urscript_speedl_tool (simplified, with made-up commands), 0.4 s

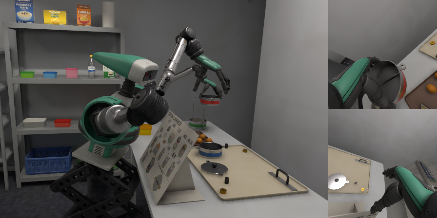R 185 143 1043, 0 100 0, 98 0 -20, 96, tips 15 -12 123, 21 106 124, 4 106 125, -13 107 122, -28 104 102. L 323 301 1789, 0 100 -1, -100 0 -6, 96, tips 16 24 117, 21 -115 119, 4 -115 121, -13 -112 119, -28 -105 102. Base. Camera 1312, 1 21 98, 100 -3 0

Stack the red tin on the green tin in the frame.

right: speedl(in_tool([0.000, 0.000, 0.000, 0.00, 0.00, 0.00]), a=5)
right: rq_move(0)
right: set_thumb([0.000, 0.000, 0.000])
right: set_index([0.000, 0.000, 0.000])
right: set_middle([0.000, 0.000, 0.000])
right: set_ring([0.000, 0.000, 0.000])
right: set_little([0.000, 0.000, 0.000])
left: speedl(in_tool([-0.234, 0.035, -0.030, 0.01, -0.02, -0.75]), a=5)
left: rq_move(0)
left: set_thumb([0.000, 0.000, 0.000])
left: set_index([0.000, 0.000, 0.000])
left: set_middle([0.000, 0.000, 0.000])
left: set_ring([0.000, 0.000, 0.000])
left: set_little([0.000, 0.000, 0.000])
set_base([0.000, 0.000, 0.000])
